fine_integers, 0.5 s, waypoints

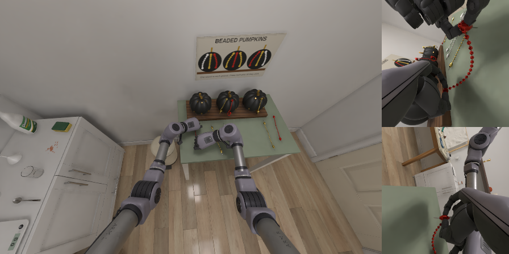R 528 -39 880, 40 43 -81, -58 80 14, 1, tips 15 34 108, 22 56 109, 5 45 63, -12 43 56, -28 41 51. L 661 -25 856, 57 -9 -82, -15 97 -21, 1, tips 15 -35 108, 22 -57 109, 5 -44 63, -12 -42 56, -28 -40 51. Base. Head 0 60. Camera 227 0 1592, 50 0 -87, 0 -100 0
52840,-3852,88011,-7358,24664,4181,109,1539,3433,10786,2171,5615,10882,500,4469,6251,-1176,4262,5561,-2784,4058,5055,66082,-2538,85568,-2739,25299,-2046,57,1473,-3522,10798,2179,-5716,10917,500,-4443,6298,-1168,-4192,5618,-2761,-3957,5133,0,0,0,16,10460

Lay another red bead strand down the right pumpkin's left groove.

53667,-5332,89962,-10242,21576,3184,0,1638,4034,10482,2171,4915,10482,500,4472,6285,-1174,4265,5554,-2741,3979,5121,65277,-4181,89154,-3851,27496,-3126,0,1626,-4054,10577,2081,-5224,10686,500,-4468,6297,-1154,-4185,5607,-2748,-4002,5106,-11,-3,0,11,10463
